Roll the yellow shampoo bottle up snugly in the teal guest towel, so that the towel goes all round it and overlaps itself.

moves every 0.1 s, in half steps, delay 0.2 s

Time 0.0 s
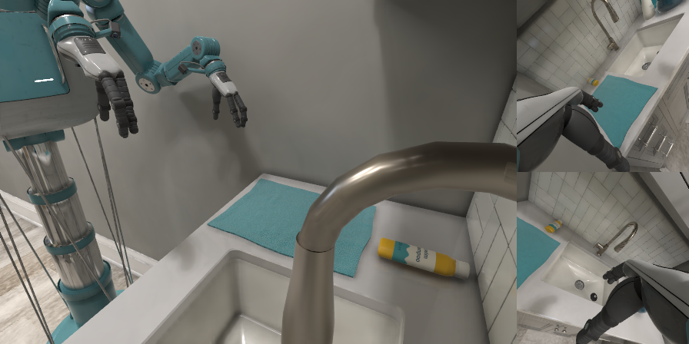C526 R435537371500600500570500429096t515488623i521606624m504606625e355474352 L473561461500600500430500571096t515512623i521394624m504394625e402537517

hold
B504500499
B513499498
B525497496
B537496495
B547495493
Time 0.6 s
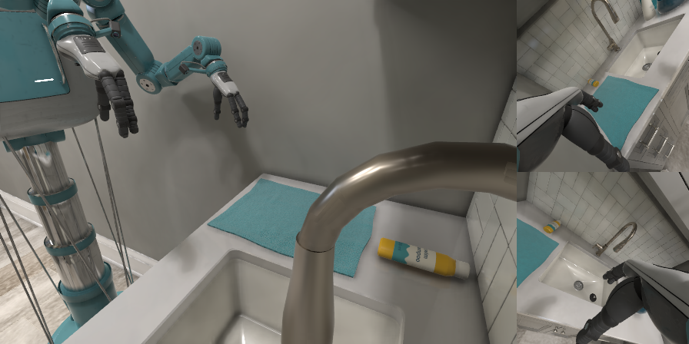C526 R437536368500600500570499429096t515488623i521606624m504606625e356474351 L475561459500600500430500571096t515512623i521394624m504394625e403537515

B554494492
B559493491
B561493490
B560493490
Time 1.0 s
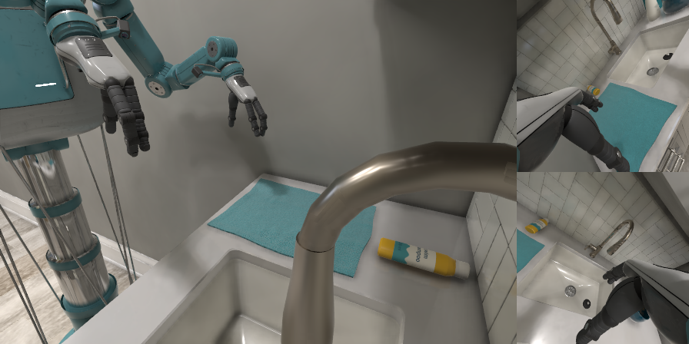C526 R449537348500600500568500427096t515488623i521606624m504606625e366474334 L489561437500600500432500573096t515512623i521394624m504394625e417537498

B557493491
B551494492
B543495494
B533496495
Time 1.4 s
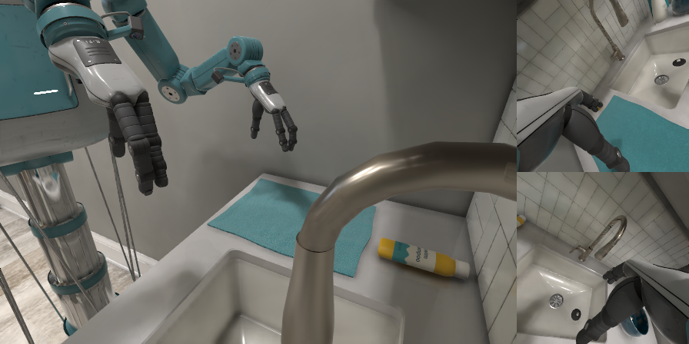C526 R463537323500600500566500425096t515488623i521606624m504606625e379474312 L506561411500600500434500575096t515512623i521394624m504394625e435537474

B522498497
B509499498
hold
hold
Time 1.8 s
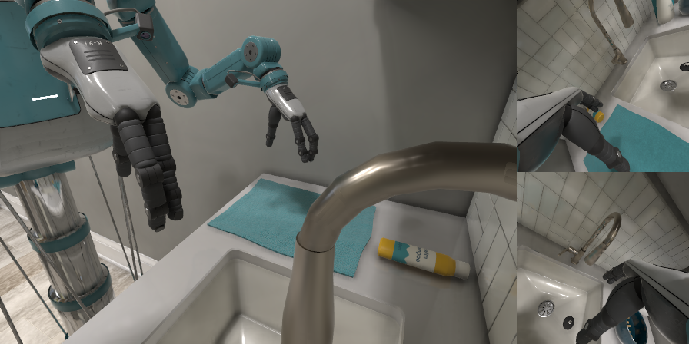C526 R469537310500600500565500424096t515488623i521606624m504606625e387474299 L513561398500600500435500576096t515512623i521394624m504394625e445537460

hold
hold
hold
hold
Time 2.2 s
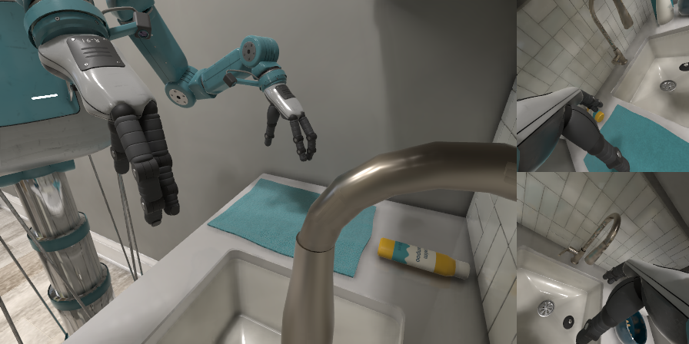C526 R468536312500600500565500424096t515488623i521606624m504606625e387474299 L512561399500600500435500576096t515512623i521394624m504394625e445537460

hold
hold
hold
hold
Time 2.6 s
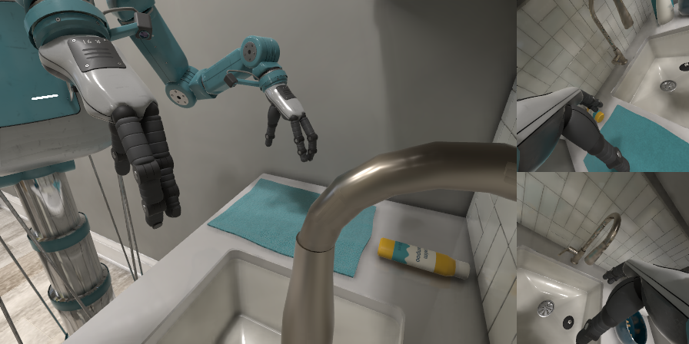C526 R468536311500600500565500424096t515488623i521606624m504606625e387474299 L513561399500600500435500576096t515512623i521394624m504394625e445537459

R500506500e498526497 L500506500e503502508
R498520501e495564496 L500520500e507508517
R500536500e493590497 L500536500e509520520
R502548499e494600502 L500548500e507528520
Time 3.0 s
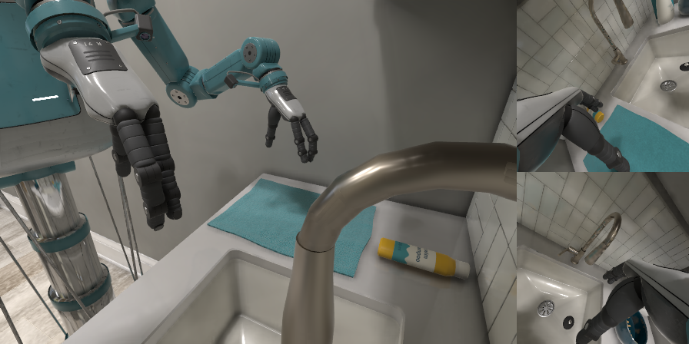C526 R468538311500600500565500424096t515488623i521606624m504606625e387476298 L513562399500600500435500576096t515512623i521394624m504394625e446537460

R500554497e495600506 L500552500e504532517
R499550498e495590506 L500548500e504532512
R500542500e497576507 L500542500e505532511
R501540502e499572508 L500540500e507532510
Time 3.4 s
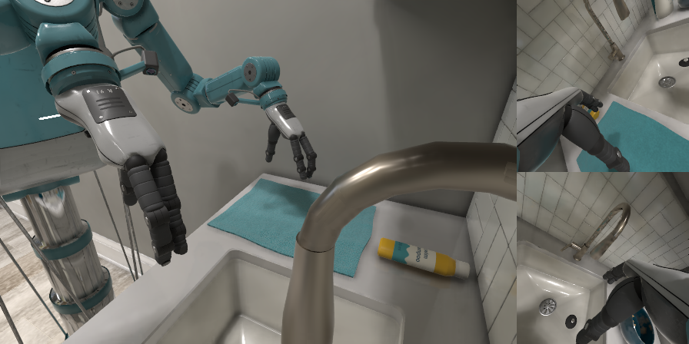C526 R468548311500600500565500424096t515488623i521606624m504606625e385496299 L513573399500600500435500576096t515512623i521394624m504394625e447542464

R501540502e499574508 L500540500e505532511
R500542500e498578511 L500542500e505532511
R500540500e499580513 L500540500e508530511
R500530500e500576514 L500530500e512528514
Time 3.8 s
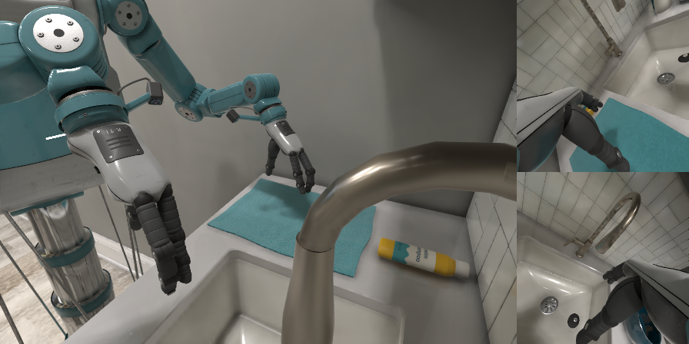C526 R469557311500600500565500424096t515488623i521606624m504606625e385513300 L513582399500600500435500576096t515512623i521394624m504394625e448549466

R500514500e503560518 L500514500e512514514
R500504500e500532514 Le506500508
hold
hold
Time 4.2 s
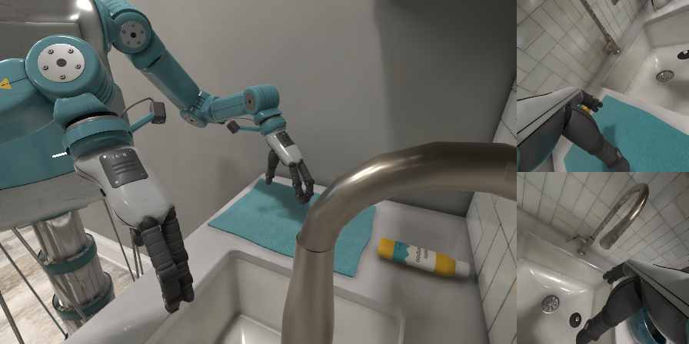C526 R469562311500600500565500424096t515488623i521606624m504606625e385529303 L513587399500600500435500576096t515512623i521394624m504394625e450555469

hold
R498500504t500501500i500499500m500499500 L509498496498492501500t500499500i500501500m500501500
R497500510t500506501i500494501m500493500e500492493 L521492492497482502500t500496501i500505501m500505500
R495500511500498500500t500511501i500489501m500488500e499488491 L534486489494474502500i500505501
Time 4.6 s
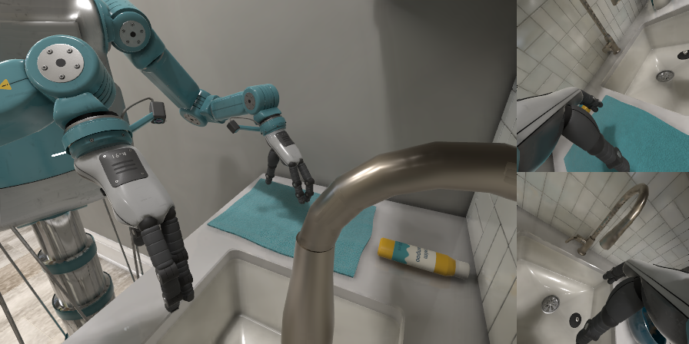C526 R468562311500600500565500424096t515488623i521606624m504606625e385530304 L513587399500600500434500576096t515512623i521394624m504394625e450554469

R494500512t500515501i500486501m500488500e499490491 L540484484494466502500t500495501m500501500
R493498515500498500500t500513500i500488500m500488500e500490493 L542484483492464503500t500498500m500502500
R493498517500496500500t500512500i500489500m500488500e501492494 L543484485492462503500t500499500
R492498520t500512500i500489500m500488500e499492496 L545482483492462503500
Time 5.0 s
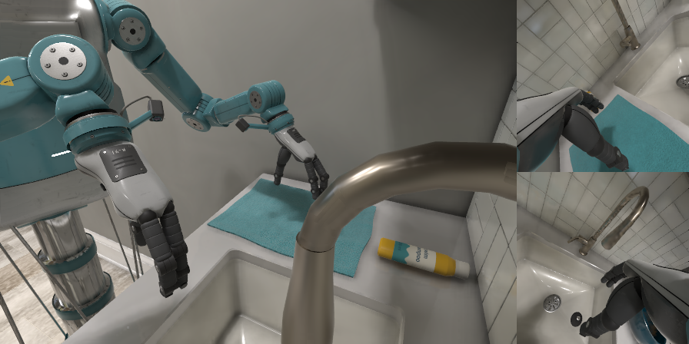C526 R467562314500600500566500425077t515501624i521592626m504594625e385528303 L520584396498600495420501560094t515507624i521399625m504398625e453556464

R491498521500498500500t500513500i500488500m500488500e499492496 L545480483492462503500
R490498524500496500500t500512500i500489500m500488500e501490494 L545482483491462501500
R490498524t500503500i500498500m500499500e501490494 L543484482493464500500
R490500527501496502500t501513498i500492499m500496499e504486495 L542484483494464502500
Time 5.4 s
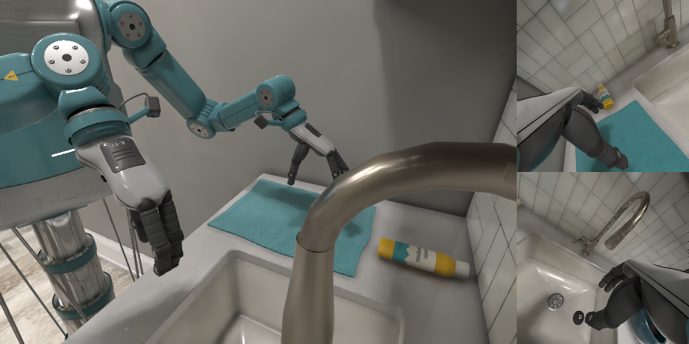C526 R465561318500600499568499426048t515516624i521578626m504579625e385526302 L530580392498599489406502535093t515507624i521400625m504399625e458559454

R488498528501496502500t500501500i500497500m500497500e503480493 L543482485491462501500
R488498528500496500500t500505499i500494499m500496499e504476492 L545484483493462500500
R488500528500496500500t501514497i500488498m500492499e505474494 L545484483493464500500
R488502528500494500500t500498500i500501500m500499500e507474495 L542486483492464499500
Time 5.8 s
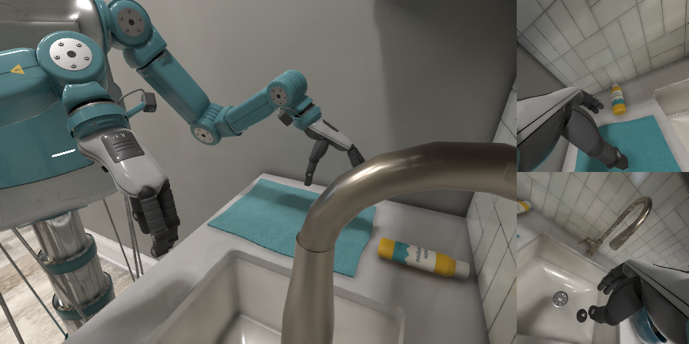C526 R463561324500600500570500428034t516524624i521571625m504574625e385523301 L539576388501598482400502507093t515507624i521400625m504399625e464560443

R488502528e505476497 L542486483492462499500
R488504528501496502500e506478498 L542488483493462497500
R490504527501496502500e506488501 L542488483492462496500
R490504527500496500500e505498504 L542488483492462496500
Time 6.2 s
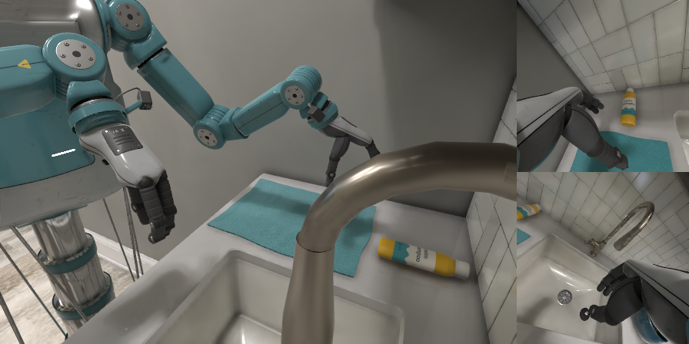C526 R460561330500600499572499431033t516524624i521571625m504572625e386518299 L549573384506597478402502479093t515507624i521400625m504399625e468558432

R488504525500496500500 L542488483492464496500
R490504524500496500500 L541488481494464495500
R491506521 L541490481494462495500
R492506520500498500500 L542490483493462493500
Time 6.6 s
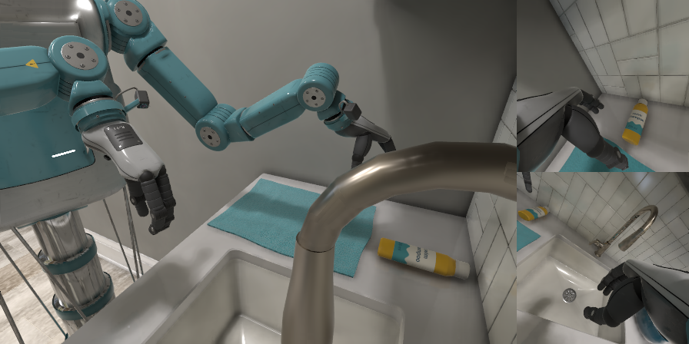C526 R458562336500600499574500433036t515522624i521572625m504572625e388516300 L558570380516596475412502453093t515507624i521400625m504399625e473555420

R493504517501496502500 L543490482493464493500
R493502515 L541490481493464493500
R494502512500498500500 L541490481494464495500
R495502511 L541492481494464495500
